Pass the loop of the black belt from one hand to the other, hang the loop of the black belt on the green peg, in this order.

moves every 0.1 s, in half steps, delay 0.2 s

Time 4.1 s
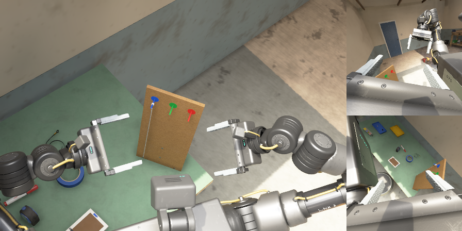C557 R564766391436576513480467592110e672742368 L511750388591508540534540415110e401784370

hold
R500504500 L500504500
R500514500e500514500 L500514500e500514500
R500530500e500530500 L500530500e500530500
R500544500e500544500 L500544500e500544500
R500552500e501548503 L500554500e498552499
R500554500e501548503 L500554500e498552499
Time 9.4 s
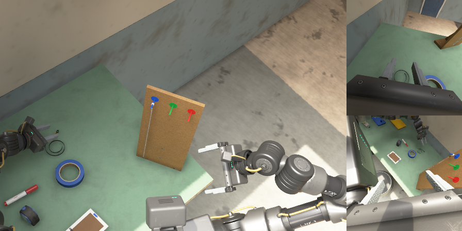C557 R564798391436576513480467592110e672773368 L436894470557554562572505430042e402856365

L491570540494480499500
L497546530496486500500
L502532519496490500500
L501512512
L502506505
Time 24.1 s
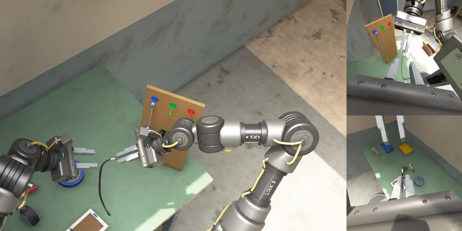C557 R502800399423564492472478593008e621753403 L483785389575558532528517405028e425780312

R562528566533496480500e526510496
R561528568534496478500e522502486
R560522565534494478500e518496480
R557516559536492479500e513490477
R553512553536492479500e509488476
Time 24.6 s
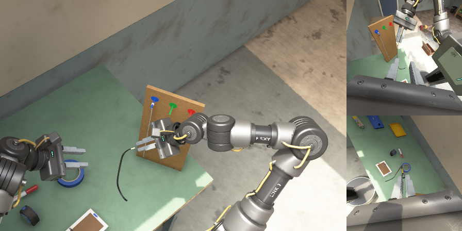C557 R516807413433574507464460584008e627756401 L479782388575558532527517405028e426774308

R547510550536494479500e504494486
R543508550534494478500e500498496
R537508548533494480500e495494496
R532506545534496478500e491494500 L500500500
R526504538535496481500e486494502
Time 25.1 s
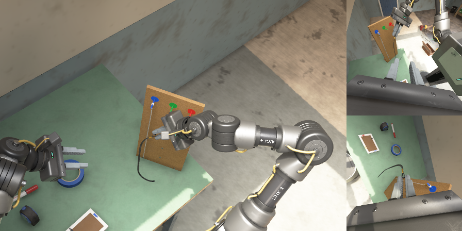C557 R529810427446580527450444566008e630755398 L479782387575558532528517405028e426774308

R524502535536498479500e483496508
R520500533535498481500e479494508
R518502533535498481500e473496512
R514502531535500481500e469488506
R513502530535500481500e462480496
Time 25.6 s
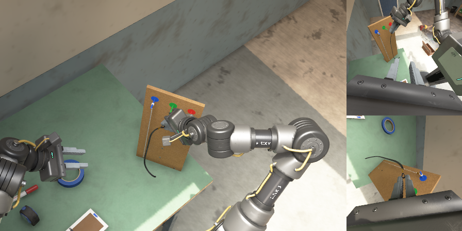C557 R537811438460576551437436544008e627754399 L479782387575558532528517405028e426774307

R509500524531500481500e463476490
R508500517527500484500
R505498513520500489500
R505500509512500492500
R502500505506500496500
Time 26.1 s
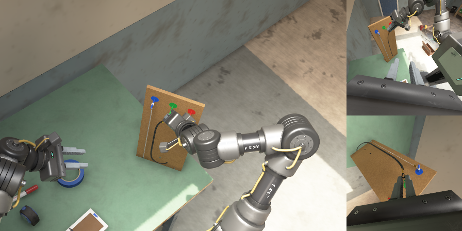C557 R539812444471564571426438526008e618749398 L478782387575558532527517405028e426774308

R501500503
hold
hold
hold
hold
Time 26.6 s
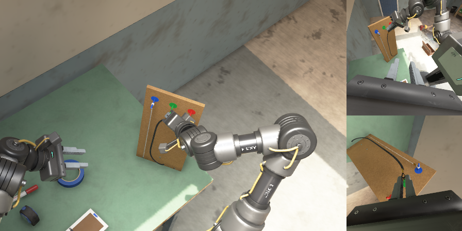C557 R540812445472562573425438524008e616748398 L479782387575558532527517405028e426774307

hold
R502500501
R502500505
R505500509
R504500511
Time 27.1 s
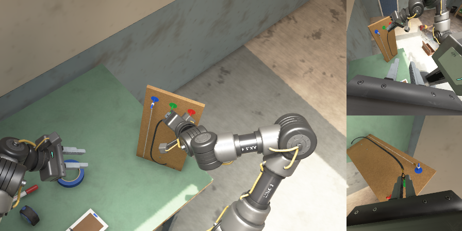C557 R540812445472562573425438524008e616748398 L479782387575558532527517405028e426774307

R504500511
R504500511
R505500509
R504500506
R502500505
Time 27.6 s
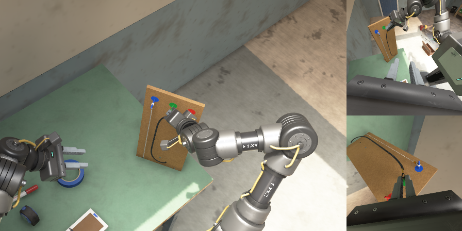C557 R541812448472562573425438524008e618750399 L479782387575558532527517405028e426774307

R502500505
R501500507
R502498510
R504498511
R504500511
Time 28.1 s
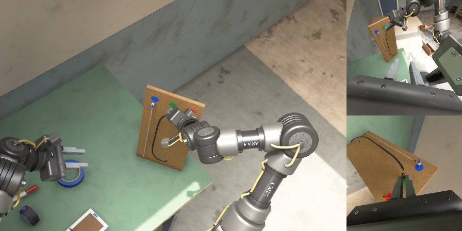C557 R542812450472562573425438524008e619751400 L479782387575558532527517405028e426774307

R504500511
R504500511
R503500508
R503500508
hold
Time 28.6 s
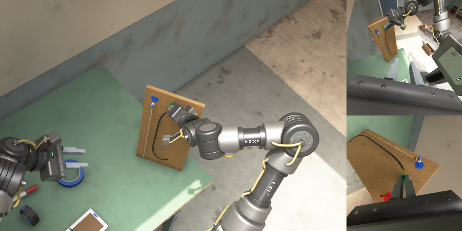C557 R543812453472562573425438524008e620752402 L479782387575558532527517405028e426774307

R501498503
hold
hold
hold
hold
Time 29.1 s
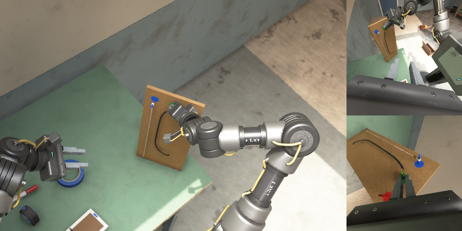C557 R543812454472562573425438524008e621753402 L479782387575558532527517405028e426774307

hold
R500500500501502498518
hold
R500500500500500500500
hold
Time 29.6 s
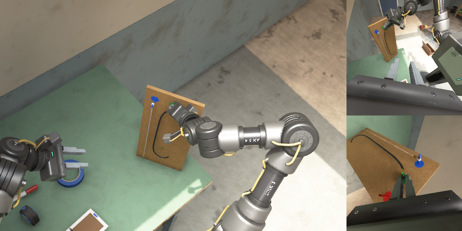C557 R543811454473562574425439524014e620753402 L479782387575558532527517405028e426774307

R503498495
R503490484
R505480469
R507470451
R510462436
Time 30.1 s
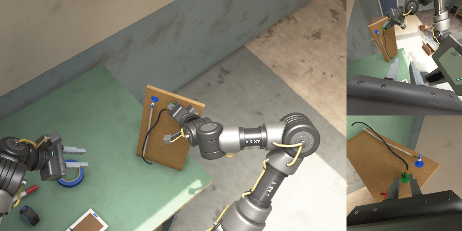C557 R543811452472562573425438524026e621752401 L479782388575558532527517405028e426774307

R513456429
R514458432
R511466443
R506478463
R502490486
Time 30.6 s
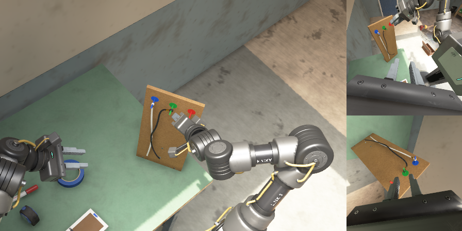C557 R546801436472562574425438524026e624746388 L479782387575558532527517405028e426774307

R499498497
hold
hold
hold
hold
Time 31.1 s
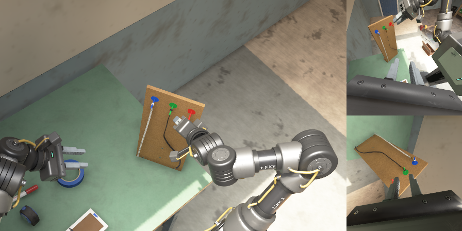C557 R547799433473562573425439524026e626745383 L479782387575558532527517405028e426774307

hold
hold
hold
hold
hold
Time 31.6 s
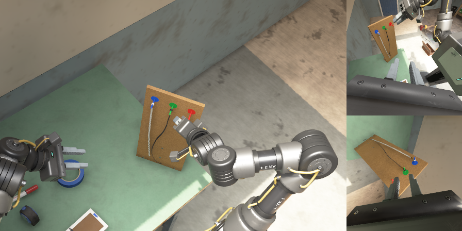C557 R547799433473562573425439524026e626745383 L479782387575558532527517405028e426774307

hold
hold
hold
hold
hold
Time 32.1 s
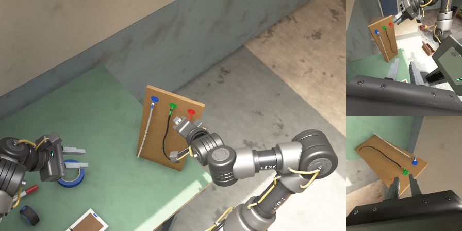C557 R547799433473562573425439524026e626745383 L479782387575558532527517405028e426774307

hold
hold
hold
hold
hold
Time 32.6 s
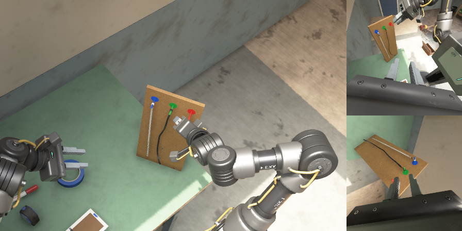C557 R547799433473562573425439524026e626745383 L479782387575558532527517405028e426774307

hold
hold
hold
hold
hold
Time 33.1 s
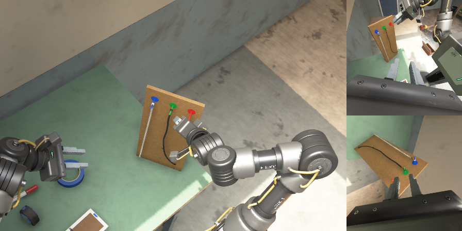C557 R547799433473562573425439524026e626745383 L479782387575558532527517405028e426774307

hold
hold
hold
hold
hold
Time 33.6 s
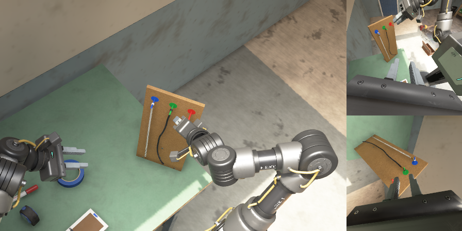C557 R547799433473562573425439524026e626745383 L479782387575558532527517405028e426774307

hold
hold
hold
hold
hold
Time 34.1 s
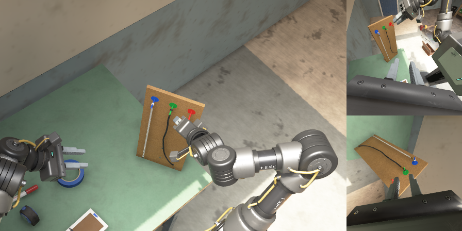C557 R547799433473562573425439524026e626745383 L479782387575558532527517405028e426774307

hold
hold
hold
hold
hold
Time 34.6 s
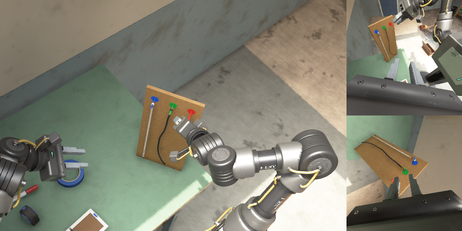C557 R547799433473562573425439524026e626745383 L479782387575558532527517405028e426774307

hold
hold
hold
hold
hold
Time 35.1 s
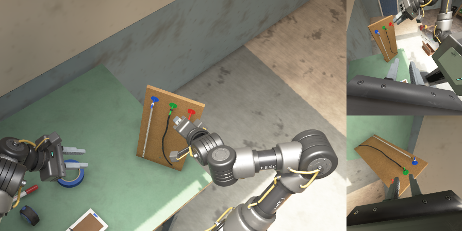C557 R547799433473562573425439524026e626745383 L479782387575558532527517405028e426774307

hold
hold
hold
hold
hold
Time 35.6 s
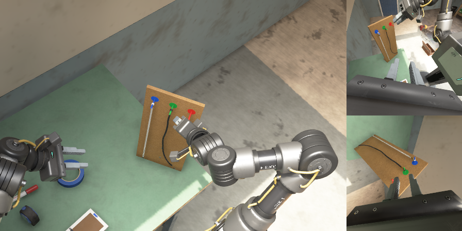C557 R547799433473562573425439524026e626745383 L479782387575558532527517405028e426774307

done
